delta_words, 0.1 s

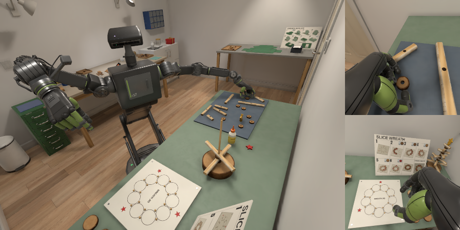R -302 292 433, 38 90 19, 47 -1 -88, 18, tips 15 23 124, 15 70 125, 6 43 75, -10 40 66, -21 39 60. L 538 657 1156, -1 89 -46, -100 0 3, 24, tips 16 -20 106, 17 -74 108, 6 -43 74, -10 -40 66, -22 -39 60. Base. Camera 671, -5 55 84, 100 9 0

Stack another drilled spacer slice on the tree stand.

R right 0 close 1t500500500i500500500l500500500 L down 10 near 1 tipaway 0t500500500i500499500m500500500r500500500l500500499 B500500500
